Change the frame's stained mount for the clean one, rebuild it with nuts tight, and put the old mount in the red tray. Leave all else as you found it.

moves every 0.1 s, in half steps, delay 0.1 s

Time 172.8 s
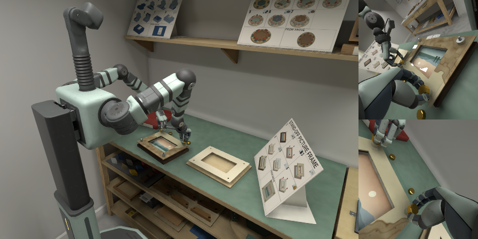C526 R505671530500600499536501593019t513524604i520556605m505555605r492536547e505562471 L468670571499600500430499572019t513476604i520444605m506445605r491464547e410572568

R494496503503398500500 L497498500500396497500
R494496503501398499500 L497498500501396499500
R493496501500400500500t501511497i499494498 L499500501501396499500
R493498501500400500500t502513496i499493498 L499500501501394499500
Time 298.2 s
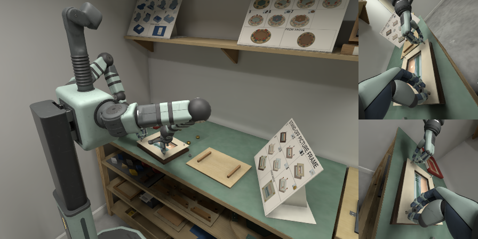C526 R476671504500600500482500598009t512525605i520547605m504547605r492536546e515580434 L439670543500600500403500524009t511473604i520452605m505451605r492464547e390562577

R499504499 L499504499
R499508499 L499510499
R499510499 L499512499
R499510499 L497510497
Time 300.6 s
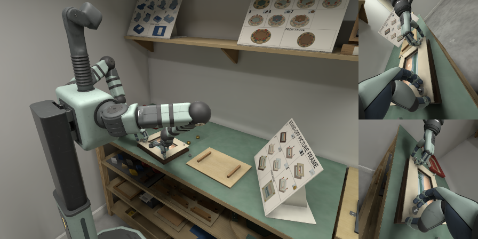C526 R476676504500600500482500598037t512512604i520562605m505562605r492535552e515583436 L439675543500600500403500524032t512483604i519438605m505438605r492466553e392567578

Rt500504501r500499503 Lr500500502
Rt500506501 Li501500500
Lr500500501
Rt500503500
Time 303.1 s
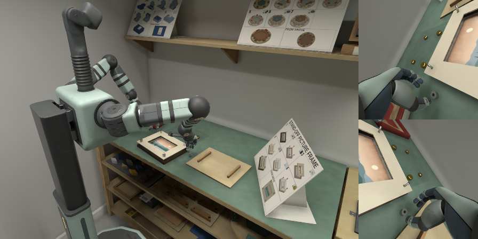C526 R512675516500600500545500589031t513518604i520561605m505562605r492534556e514580441 L454674579500600500409500458033t512483604i520438605m506438605r492466555e396564576

hold
R499520501 L496520499
R499540501e502532516 L493540496
R499546501e502538516 L493546496
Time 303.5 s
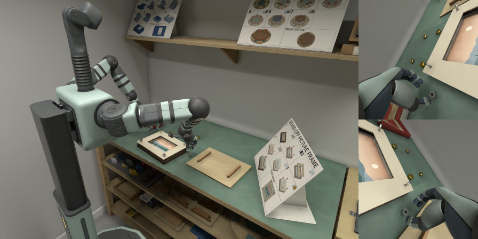C526 R513679516500600500545500589031t513518604i520561605m505562605r492534556e514583442 L453678579500600500409500458033t512483604i520438605m506438605r492466555e398568576

R499540501 L497540497
R497530500 L497532497
R499520499 L497520497
L497508497
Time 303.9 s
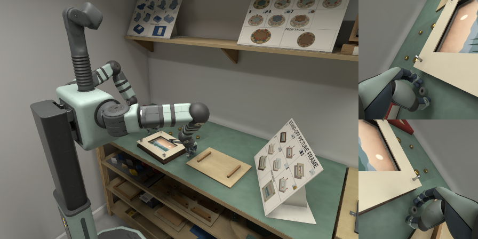C526 R513686517500600500545500589032t512517604i520561605m505561605r492534556e514588444 L453685579500600500409500458033t512484604i520438605m506438605r492466555e400574577

hold
Lt501500500
hold
Rt500499501
hold
Lm499500500
hold
Rt500502500i500499500m500498500 L499502499t501499500i500501500m500502500
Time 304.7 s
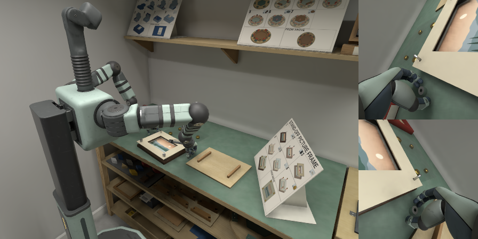C526 R513686517500600500545500589032t513517605i520561605m505562605r492534556e514588445 L453685579500600500409500458032t512483604i520438605m505438605r492466555e400574577

Rt500506500i500496500m500495500 Lt501496500i500504500m500505500
Rm500495500
Rt500506500i500496500m500495500 Li500504500m500505500
Rt500507499i500496500m500495500 L500502500t501496500i500504500m500505500
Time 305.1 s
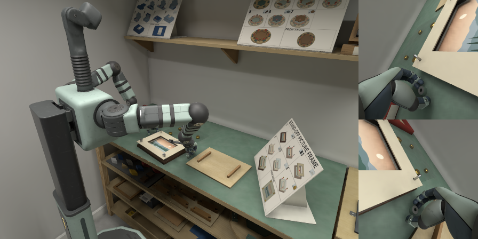C526 R512686517500600500545500589025t512519605i520557605m505557605r492534556e514588445 L453685578500600500409500458026t512482604i520442605m505443605r492466555e400574577

Rt500508499i500496500m500495500 Lt501496500i500504500m500505500
Ri500496500m500495500 Lt500495500i500504500m500505500
Ri500496501m500495500 Lt500494500i500504500m500505500
Rt500506500i500496500m500495500 Li500504500m500505500
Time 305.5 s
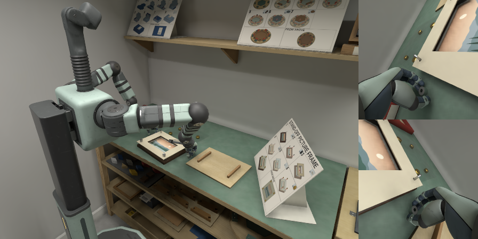C526 R512686517500600500545500589016t512523605i520553605m505550606r492534556e514588445 L453685578500600500409500458020t512481605i520447605m505450605r492466555e400574577

Rt500506500i500495500 Lt501493500i500504500
Rt500507500 Lt501493499i500504500
Rt501507498i500498499m500498499 Lt501492499
Rt501512496i499496498m500496498r500500498 Lt500494499
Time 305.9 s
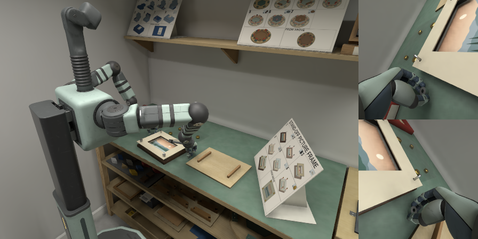C526 R512686517500600500545500589012t512524606i520550606m506548606r492534556e514588445 L453685578500600500409500458013t512477605i521451605m505453605r492466555e400574577

Rt502517494i499494498m499493497 Lt501492498i499502499m500502499
Ri499493498r500500497 Lt501487496i498504498m500505497r500500498
Rt502516495i499492497m499493497 Lt502483495i498506498m500507497
R499502499r500500498 Lt502485496i499507498r500500497
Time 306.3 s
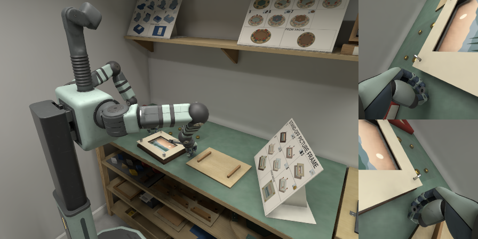C526 R513686517500600500545500589009t513526605i521549605m505547605r492534553e514588445 L453685579500600500409500458010t512475604i520451605m505453605r492466554e400574577

Rt501515495i498492497r500500498
R499500499 L499500501t501486496r500500498
Rr500500498 Lr500500498
R500498500
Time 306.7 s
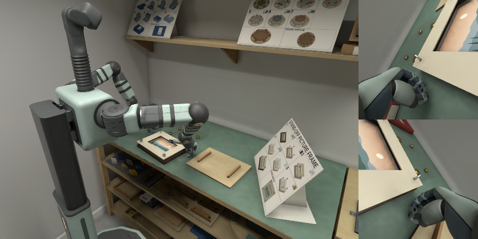C526 R513686517500600500545500589009t513526604i520549605m505547605r492534551e514588444 L453685579500600500409500458010t513475604i521452605m506454605r492466551e400574577

Rr500500498 L499498501r500500498
hold
Lr500500498
R499496499r500501499
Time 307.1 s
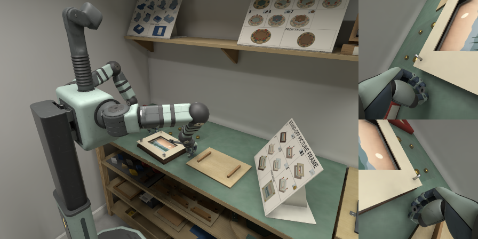C526 R513686517500600500545500589009t512527604i520549605m505547605r492534549e514587444 L453685579500600500409500458010t512475604i521451605m506453605r492466549e400574577

R499492499 L497492497
R499484499 L499484499i498507497r500499499
R497464497 L499464499
R496442499r500501499 L499442499
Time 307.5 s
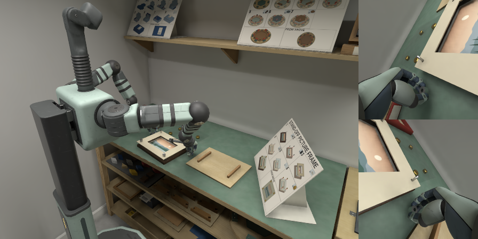C526 R513682517500600500545500589009t512527604i520549605m505547605r492535548e514585443 L453681579500600500409500458010t512475604i520452605m506453605r492465548e398570577

R494420503 L500422497
R490414510e494450495 L507412493r500499499
R480436530499500499500e492466523 L528434479
R467470549 L549464469
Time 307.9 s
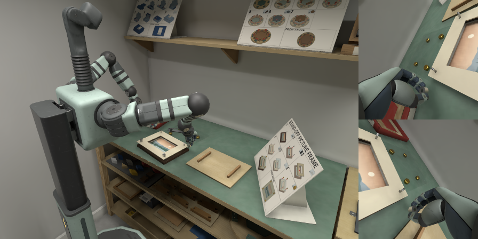C526 R511666520500600500545500589009t513527604i520549605m505547605r492536547e513575443 L456665577500600500409501458010t512475604i520452605m506453605r492464547e396557573

R468492555 L554486469
R473500549 L546496472
R478500535 L532500475
R481498520 L519498482
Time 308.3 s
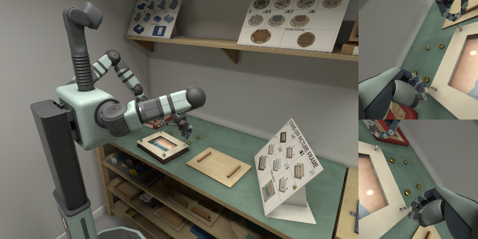C526 R505665530500600499545500589009t513527604i520549605m505547605r492536547e511574455 L466664571500600500409500458010t512475604i520452605m506453605r492464547e404557568

R489498509 L508496488
L501498496
hold
hold
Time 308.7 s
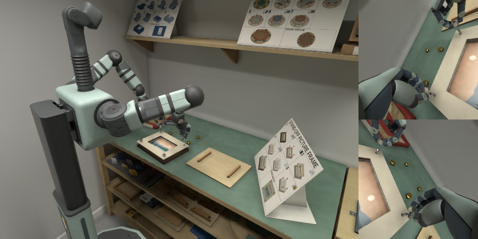C526 R504665532500600500545500589009t513527604i520549605m505547605r492536547e510574456 L467663570500600500409500458010t512475604i520452605m506453605r492464547e406557567

hold
hold
hold
R500504494 L496508502e499516510
R503512491 L496520504
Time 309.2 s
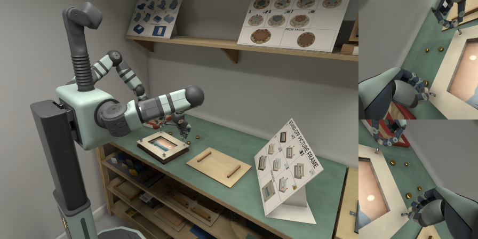C526 R504665532500600500545500589009t513527604i520549605m505547605r492536547e510574456 L467664570500600500409500459010t512475604i520452605m506453605r492464547e406558568

R503516494 L499522504
R500514497 L500516500
R499512499 L499510499
R499508499 L497508497
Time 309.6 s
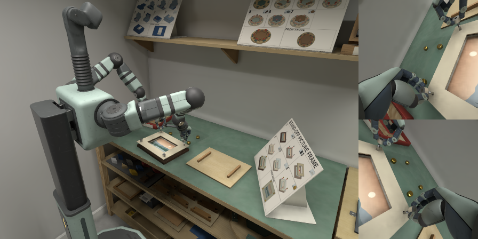C526 R505669531500600500545500589009t513527604i520549605m505547605r492536547e511576456 L467668571500600500409500458010t512475604i520452605m506453605r492464547e407561569

R497506500 L497506497m499507496
R497504500 L499506499
R499504499t500514495i498491497 L499504501
L497502500
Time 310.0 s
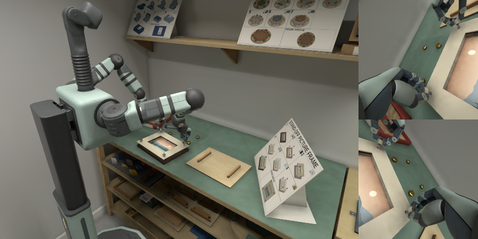C526 R505670531500600500545500589009t512527604i520549605m505547605r492536547e511577457 L467670571500600500409500458009t512475604i520452605m505454605r492464547e407562569

hold
hold
R497504497 L499504499
R497508497 L499508499
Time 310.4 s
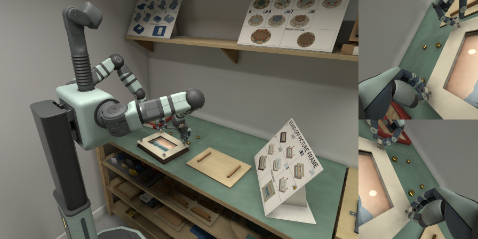C526 R505671531500600500545500589009t512526604i520549605m505547605r492536547e511578457 L467670571500600500409500458009t512475604i520452605m505454605r492464547e407563569

R499512499 L499510499
R497512500 L499512499
R497512500 L497512497
R499512499 L497512497
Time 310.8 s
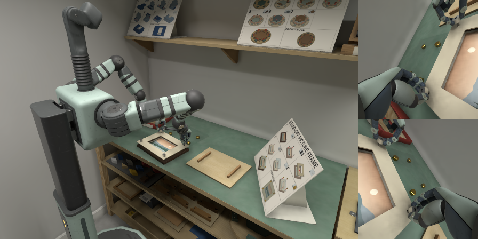C526 R505673531500600500545500589009t511526604i520549605m504547605r492536547e511580457 L467673571500600500409500458009t512475604i520452605m505454605r492464547e408565569

R499510499 L499510499
R499508499 L499508499
L499504499
hold
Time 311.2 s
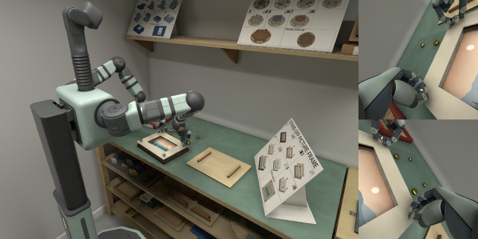C526 R505676531500600500545500589009t511526604i520549605m504547605r492536547e511581458 L467675571500600500409500458009t512475604i520452605m505454605r492464547e409566569

hold
Rt501511497i498493497m500494497 Lt501490497i499505498m500505498
Rt500504499i499498499m500498499 Lt500497499i500502499m500502499
Rt500499500i500501500m500501500 Lt500501500i500499500m500499500
hold
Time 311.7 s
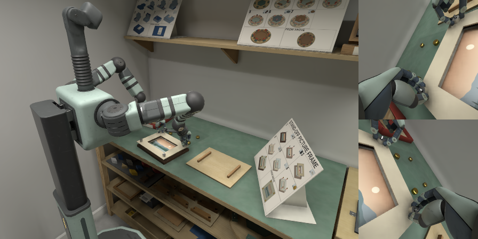C526 R505676531500600500545500589010t511525604i520549605m504547605r492536547e511581458 L467675571500600500409500458011t512476604i520451605m505453605r492464547e409566569

Ri500501500m500501500 Li500499500m500499500
Rt500499500i500501500m500501500 Lt500501500i500499500m500499500
Rt500497500i500503500m500503500 Lt500503500i500497500m500497500
Rt500493500i500508500m500510500r500499502 Lt500507500i500492500m500490500r500501502
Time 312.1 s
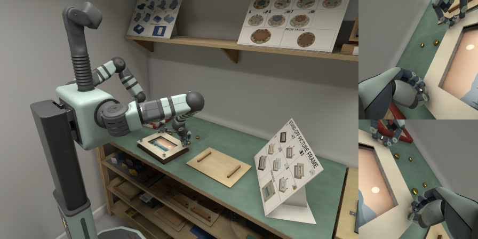C526 R505676531500600500545500589014t511524604i520551605m504549606r492536547e511581458 L467675571500600500409500458014t512477605i520449605m505452605r492464547e409566569

Rt501491500i500510500m500513500r500499504 Lt500508500i500490500m500487500r500501504
Rt501494500r500499504 Lt500505500r500500505
Rt501498500m501505500r500499505 Lt500501500r500501505
Rt501501500r500499504 Lr500501504
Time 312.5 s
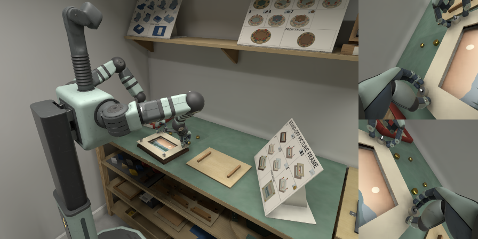C526 R505676531500600500545500589033t512516604i520561605m505561606r492535551e511581458 L467675571500600500409500458032t512484605i520440605m505439605r492465551e409566569

Rr500499503 Lr500501503
Rr500500502
hold
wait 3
R497494497 L497494500
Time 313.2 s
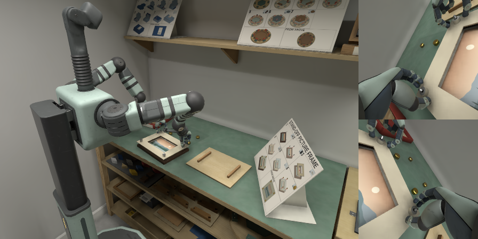C526 R505676531500600500545500589032t513517604i520562605m505562606r492534555e511581458 L467675571500600500409500458032t512483605i520439605m505438605r492466555e409566569

R499472499e501490493 L497472500
R500450500501502501500 L497448503497498500500
R510442504502514507500 L499442513493486502500
R520448508499530516500 L502448527487472502500
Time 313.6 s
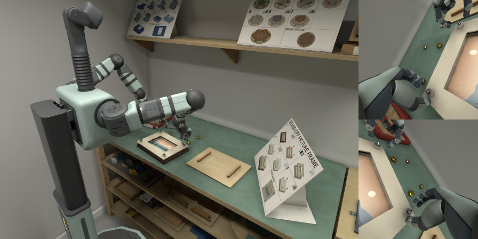C526 R506667531498600501549500587032t513517604i520562605m505562606r492534555e511576455 L467666572500600498411499455032t512483605i520439605m505438605r492466555e406560569

R523468511499546524500 L504466531477456501500
R520486508499558530500 L502484527469444501500
R517494505500564533500 L501494525468436502500
R517494505501564534500 L499496524468434502500
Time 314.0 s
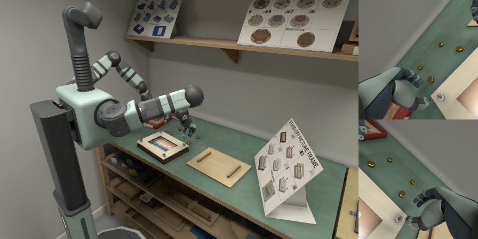C526 R510663534475597506581517556032t513517604i520562605m505562606r492534555e510575458 L469662579504597475440483422032t512483605i520439605m505438605r492466555e404559569

R517496505501564534500e498520517 L501496525468436502500
R520498505498564534500e496520518 L501496528468436502500
R523498505498564534500e495520523 L501496531468436502500
R521498506500564533500e495518520 L500496533466436501500
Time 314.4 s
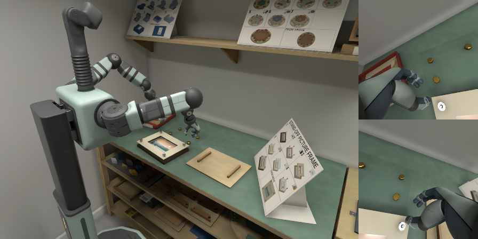C526 R514662535460589520591537519032t513517604i520562605m505562606r492534555e509578461 L469661584517590459476463410032t512483605i520439605m505438605r492466555e403563572

R520498505500564533500e495522520 L499496530466434501500
R520500505500564533500 L498498528468434502500
R517500505500564533500 L501500525468436502500
R517504505501562531500 L503502523468438502500
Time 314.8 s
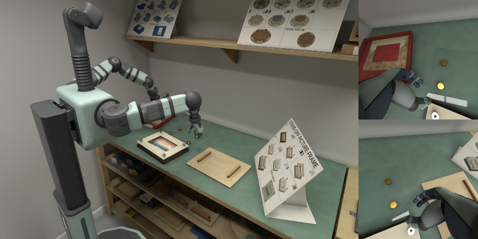C526 R519662538454577544575560472032t513517604i520562605m505562606r492534555e508582465 L471660591541577451524439425032t512483605i520439605m505438605r492466555e402568574

R521510509501558528500 L506510525472444501500
R526520516501550525500 L511520529477454501500
R528536523499528516500 L521536531487474502500
R528550529 L528550529
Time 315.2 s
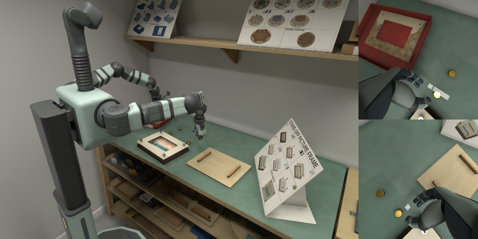C526 R524667542458571557554570453032t513517604i520562605m505562606r492534555e505588472 L474665597554570454543430443032t512483605i520439605m505438605r492466555e407578574

R525550526500500500500 L529550522500500500500
R519542521 L523542516
R512530511 L516528509
R506516505 L510518504
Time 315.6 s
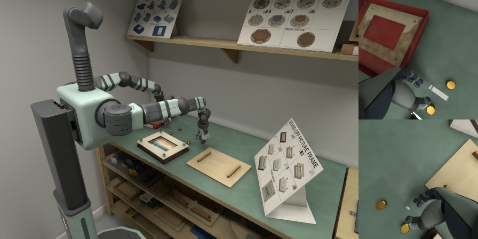C526 R529677547457571556553570453032t513517604i520562605m505562606r492534555e495597484 L480675602553570453543430444032t512483605i520439605m505438605r492466555e416590569

R501504501
hold
hold
hold
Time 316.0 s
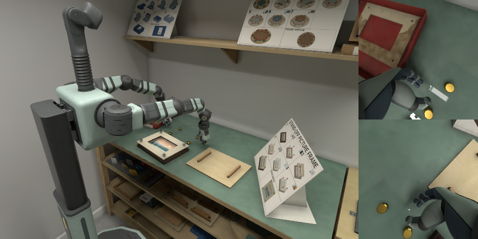C526 R530678549457571557554570453032t513517604i520562605m505562606r492534555e492600487 L480676602553571453543430443032t512483605i520439605m505438605r492466555e417592567

L497500497
hold
L496498496
hold
hold
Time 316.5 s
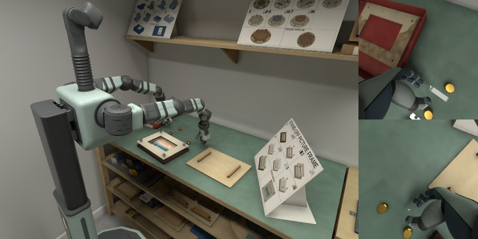C526 R530678548458571557554570453032t513517604i520562605m505562606r492534555e492600487 L480676602553571453543430443032t512483605i520439605m505438605r492466555e417592567

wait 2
L496498496
L494498495
L494496495
hold
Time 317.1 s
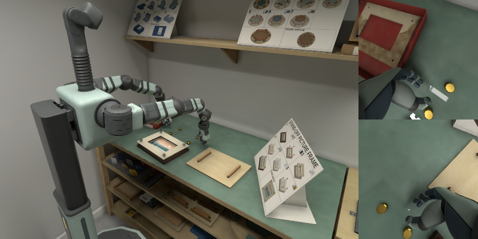C526 R530678548458571557554570453032t513517604i520562605m505562606r492534555e492600487 L480676602554571454543430443032t512483605i520439605m505438605r492466555e417591568

L496498496
hold
R494500495t500502500i500498500m500498500 L496500496t500497500i499501500m500501500
R493508499501498499500t500505500i500495500m500494500 L497506492500498500500t500494500i499504500m500505500
R490514502501496499500i500495500 L498514487499496499500
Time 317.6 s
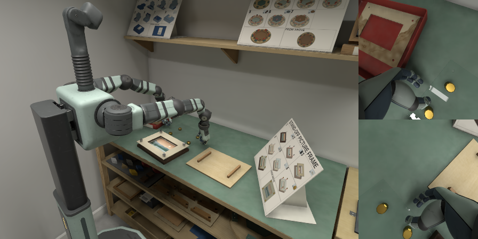C526 R530679549457571557554570453028t513519604i520560605m505560606r492534555e491600488 L480676602554571454544430444028t512481605i520440605m505440605r492466555e416592568

R489514503t500501500i500499500m500499500 L500518486499496499500i500504500m500505500
R489514503t500505499i499497499m500497499 L503516489t501497499i500501500m500501500
R487510502t500501500i500498500m500499500 L505510489t501492498i500503499m500503499r500500499
R489506500t500501500i500499500m500498500 L504506487t500501500i500499500m500499500r500500501
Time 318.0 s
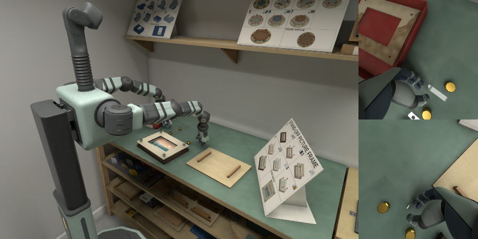C526 R528682551457571556555570454020t513523604i520556605m505556605r492534555e489604489 L482680599555570454544429445017t513474604i520444605m505445605r492466555e417595567

R489502503t500506499i500497500m500496499r500500499 L504504487t500497500i500501500m500502500r499500500
R486502503t500501500i500499500m500499500r500500501 L505502489t500493499i500504500m500504499r500500498
R487500502t500499500i500501500m500501500 L505500489t501488497i499506499m500507498
R487500502i500501500r500500501 L504500487t500504501i500500501m500499501r500500501
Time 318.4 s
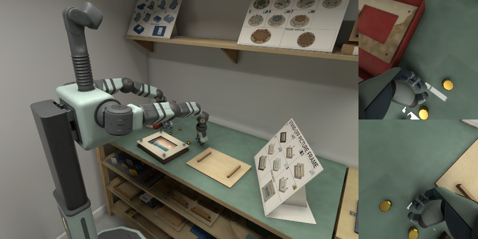C526 R527683552457571556555570454017t513525604i520556605m505554605r492534556e487605490 L483681598555570454544429445009t513468603i519447605m505447604r492466553e419596565

R489500500m500503501 L503500489
R486500500m500503501 L501500490i501496501m500495502
R486502500i500498500 L503500491
R489502500m500503501 L501500493t500502500m500499500
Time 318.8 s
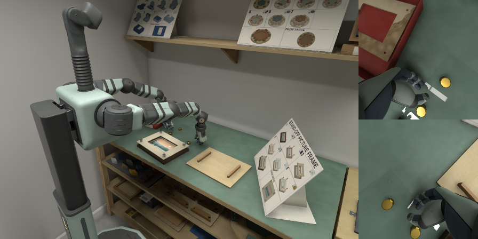C526 R526683553457571556555570454020t513523604i520558606m505554605r492534556e486605491 L484681597555570454544429445021t513476605i520442606m505443606r491466555e420596565

R490500499i500497500 L500498494m500501499
Ri499497499m500504501 L498496496i500502499
Ri499496499 Li500503499
R491500497m500504501
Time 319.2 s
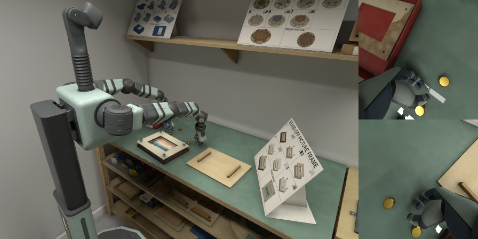C526 R526683554457571556555570454019t513523604i520556605m505554605r492534556e486605491 L485681596555570454544429445021t513477604i520442606m505444605r491466555e420596564

Li500503499
Rm500504501 Li499504499
Rm500504501
Rt500502501i501500500m500498501 Lt500497500i499500500m500503500
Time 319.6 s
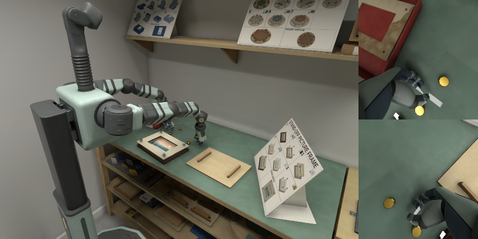C526 R526683554457571556555570454019t513523604i520555605m505555605r492534556e486605491 L485681596555570454544429445021t513477604i520444605m505444605r491466555e420596564

Rt500504500m500496500 Lt500495500i500499500m500505500
Rt500504500m500495500
R494498495501500501500t500505500i500499500m500495500 Lt500496500m500501500
Rt500504500m500495500 Lt500496500i500499500m500499500
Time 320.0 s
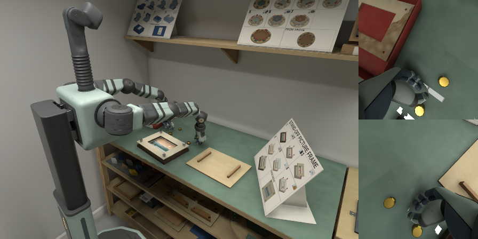C526 R525683554457571556555570454013t513527604i521556605m505550605r492534556e486605491 L485682597555570454544429445015t513472604i520442605m505447606r491466555e420596564

Rt500504500m500501500 Lt500496500
Rt500504500 Lt500496500
Rt500504500 Lt500496500
Rt500504500 Lt500496500
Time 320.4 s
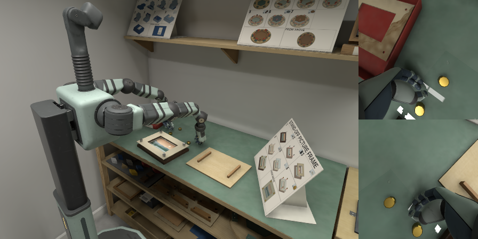C526 R525683554457570556554570454009t513531605i520556606m505551605r492534556e486605491 L485681596555570454544429445012t513467605i520441605m505445606r491466555e420596564

Rt500503499i499497499m500498499r500500499 Lt500496500
Rt501509496i499493498m500494497r500500498 Lt500497499i500502500m500504499
Rt501516493i498490497m499490496r500500497 Lt501491496i499505499m500507497r500500498
Rt502518492i499490497m499490496 Lt501485493i499509498m499510496
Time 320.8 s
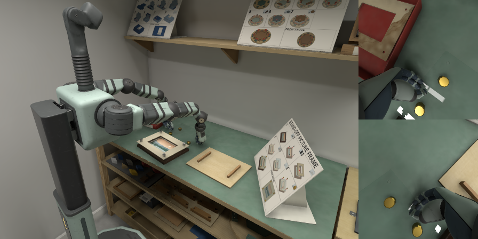C526 R525683554457570556554570454005t513534604i520554605m505549605r492534554e486605491 L485681596555570454544429445006t513463604i520442605m505447606r491466555e420596564

Rr500500498 Lt501485493i499509498m499510496r500500497
Rm500492496r500500498 Li499509498m499510496
Rr500500498 Lr500500498
Rm500491495r500500498 Lm500510495r500500498
L496496496r500500498
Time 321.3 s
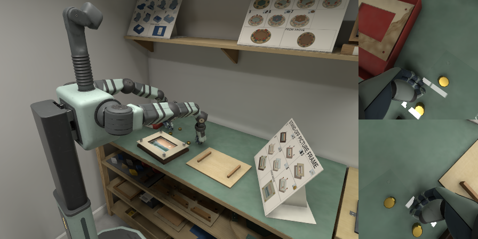C526 R525683554456570557554571454004t513534604i520553604m506549605r492534551e486605491 L485681596555570454544429445003t513461603i519444605m505448605r491466551e420596564

Rt501516493r500500498 Lr500500498
hold
Lr500499498
Rr500501498
R493492493 L496494496
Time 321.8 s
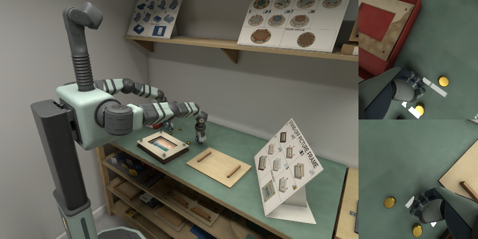C526 R525683554456570557554571454004t513534604i520553604m506549605r492535548e486605491 L485681596555570454544429445003t513461603i519444605m505448605r491465548e420596564

R493488493 L496490496r500499499
R496478493e496494504 L496478496
R496462493i499493498r500501499 L494462495
R493442493 L493444496
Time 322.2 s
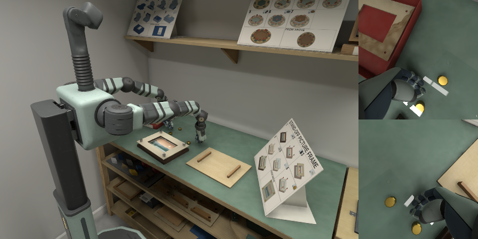C526 R525679554456570557554571454004t513535603i520553604m506549605r492535547e486603492 L485677596555570454544429445003t513461603i519444605m505448605r491464548e419592566

R490428488 L490430493
R479436475497500500500e551446463 L484434485501500501500
R471456461 L474454470500500503500
R466466451499500501500 L469470460499500504500
